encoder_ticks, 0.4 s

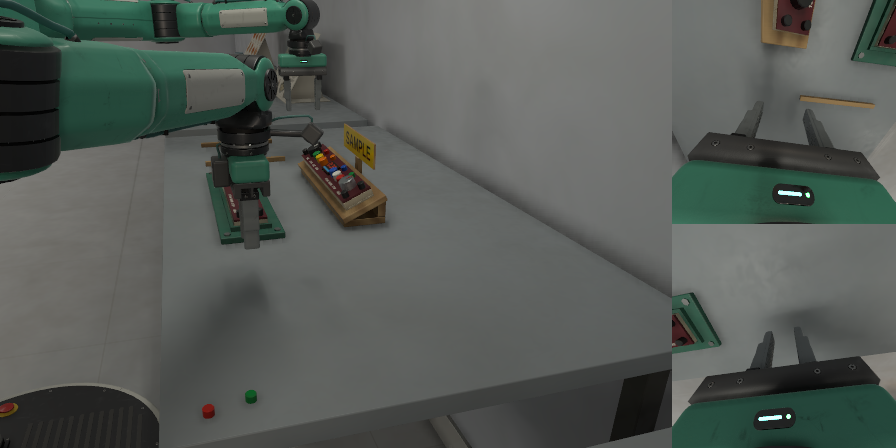R joints 80 67 -90 125 -99 85 59, 457 -306 875, 0 0 -100, -1 -100 0, 30. L joints 86 45 -83 83 86 -93 -56, 677 310 944, 0 0 -100, -100 7 0, 60. Torso joints 593. Base. Camera 374 -1029 1179, 26 89 -37, 96 -28 0
2957,2807,1025,3467,927,3011,2717,30,3025,2559,1100,2988,3029,987,1407,60,593,0,0,2048

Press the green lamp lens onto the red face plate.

2947,2959,1031,3437,940,2987,2536,30,3026,2558,1100,2988,3029,986,1407,60,592,0,0,2048
